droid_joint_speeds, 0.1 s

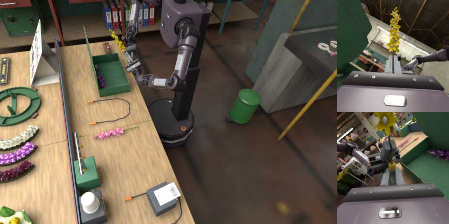R joints 57 66 -109 119 10 20 -105, 370 -28 149, 23 95 -22, 84 -31 -45, 14. L joints 30 40 -92 94 49 46 -93, 400 -28 207, 29 -81 52, -90 -4 44, 2. Torso joints 834. Base. Camera 680 1289 1187, -29 -57 -76, -93 35 9

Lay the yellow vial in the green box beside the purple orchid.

[0.00, 0.00, 0.00, 0.00, 0.00, 0.00, 0.00, 1.00, -0.11, -0.07, -0.01, -0.13, 0.06, 0.10, -0.02, 1.00, 0.000, 0.000, 0.000, 0.00]
